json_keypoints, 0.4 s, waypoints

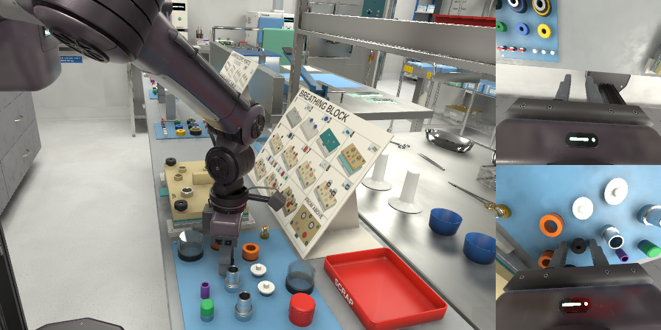R 438 -289 870, 0 0 -100, -36 -93 0, 42. L 367 388 1021, 0 0 -100, 0 -100 0, 27. Base. Camera 297 -837 1321, 27 87 -40, 96 -28 6
{"right": {"points": [438.3, -288.7, 990.0, 449.3, -260.2, 869.9, 427.2, -317.8, 870.1]}, "left": {"points": [366.9, 388.1, 1141.4, 367.4, 364.7, 1021.4, 367.4, 411.5, 1021.4]}, "base": [0.0, 0.0, 0.000]}

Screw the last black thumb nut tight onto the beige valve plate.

{"right": {"points": [438.4, -288.8, 990.4, 441.7, -279.6, 870.4, 434.5, -298.6, 870.4]}, "left": {"points": [367.3, 388.0, 1141.3, 367.8, 364.7, 1021.3, 367.8, 411.5, 1021.3]}, "base": [0.1, -0.1, 0.000]}
